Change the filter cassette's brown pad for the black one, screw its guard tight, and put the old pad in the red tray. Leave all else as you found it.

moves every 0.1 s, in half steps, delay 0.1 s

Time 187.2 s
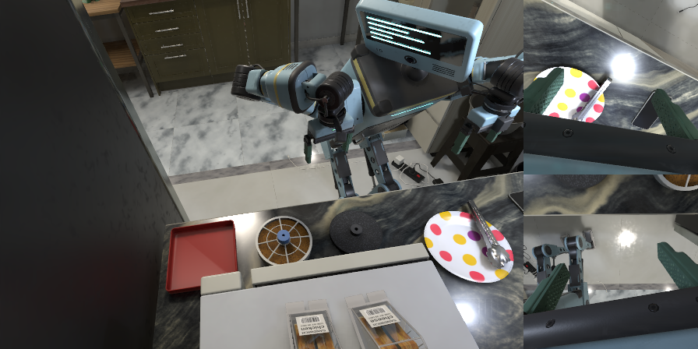C549 R532658407501600500406501467110e477625456 L635659409500600500594500534110e699622449

hold
B500499499
B501495495
B502490490
B503485486
B503481482
B504477477
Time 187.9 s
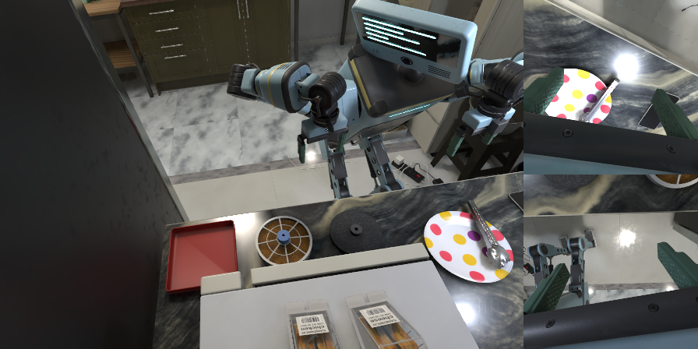C549 R524658407501600500405500470110e469625458 L628659405500600500595500531110e691622442

B504473473
B505470470
B505467468
B505465466
B505464464
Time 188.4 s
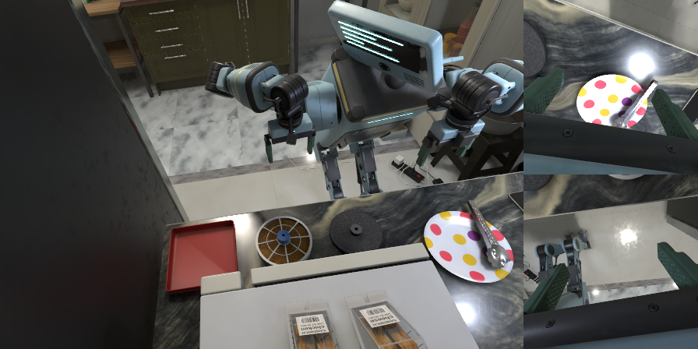C549 R502658408501600500402501479110e453625464 L605659396500600500598500522110e673622428

B506463463
B506463463
B505463464
B505464465
B505466467
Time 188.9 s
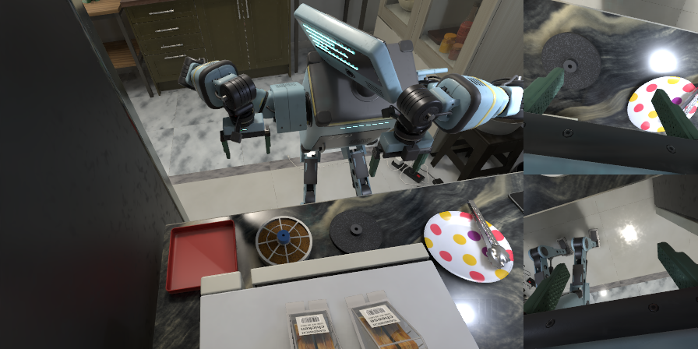C549 R470658414501600500400501493110e430625476 L571659388500600500600500508110e643622410

B505469469
B505471472
B504475475
B503479479
B503483483
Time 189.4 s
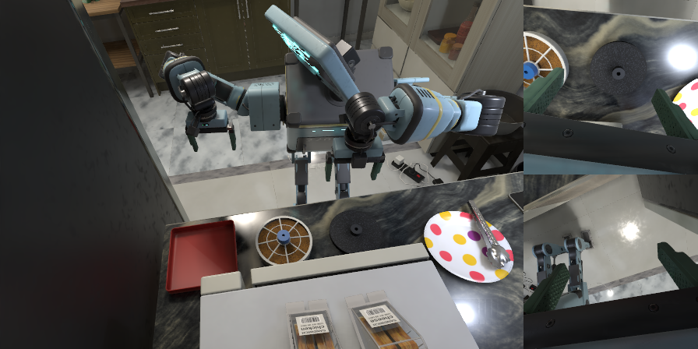C549 R443658422501600499400501505110e410625490 L540659384500600500600500496110e613622397

B503487487
B502492492
hold
hold
hold
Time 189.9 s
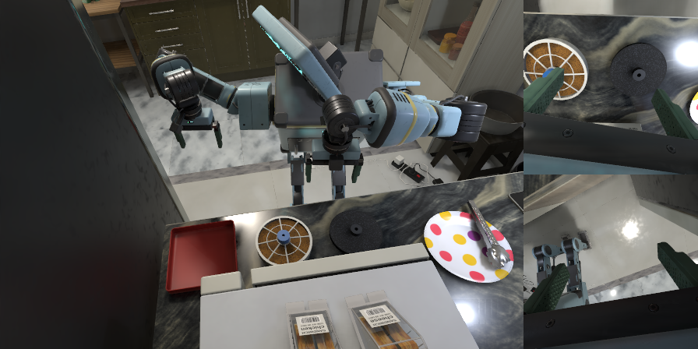C549 R436658425501600499400501508110e406625492 L531659384500600500600500493110e606622395

hold
hold
R496512494500500500460 L497504497500540500460
R492524486502500501460 L496508494500582500460
R486544474502500501460 L490516486500602500460e485532482
